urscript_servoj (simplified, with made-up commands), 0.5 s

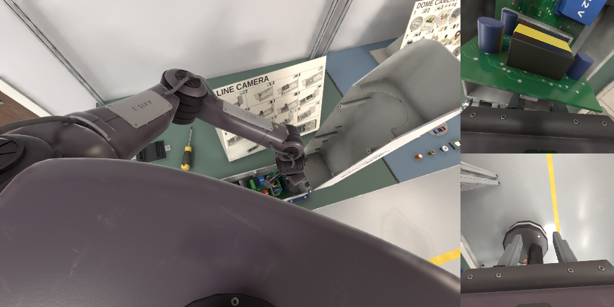R joints 67 135 -102 121 -57 0 -46, 109 -540 1054, -1 0 -100, -87 -50 0, 50. L joints 62 1 -109 74 -46 -31 116, 414 -110 881, 24 -19 -95, 63 78 1, 31. Torso joints 920. Base. Head 20 66. Camera 109 17 1607, 38 14 -91, 34 -94 0
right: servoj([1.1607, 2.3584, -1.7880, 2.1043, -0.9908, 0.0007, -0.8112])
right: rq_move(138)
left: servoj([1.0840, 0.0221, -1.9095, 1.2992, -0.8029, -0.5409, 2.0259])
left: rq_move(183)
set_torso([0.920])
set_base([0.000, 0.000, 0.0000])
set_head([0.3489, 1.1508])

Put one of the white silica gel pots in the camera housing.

right: servoj([1.1603, 2.3603, -1.7882, 2.1059, -0.9903, 0.0004, -0.8117])
left: servoj([1.0844, 0.0216, -1.9077, 1.2975, -0.8063, -0.5390, 2.0258])
left: rq_move(148)
set_base([0.000, 0.000, 0.0003])
